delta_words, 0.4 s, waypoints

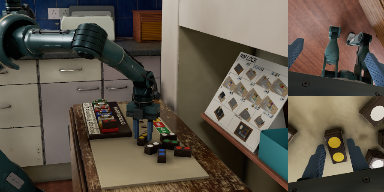R 0 508 1263, 0 100 0, 93 0 -37, 39. L -564 218 1680, 0 100 0, 80 0 -60, 110. Base. Camera 1294, 0 27 96, 100 -1 0

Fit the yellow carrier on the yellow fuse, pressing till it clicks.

R down 4 tipaway 0 B500500500
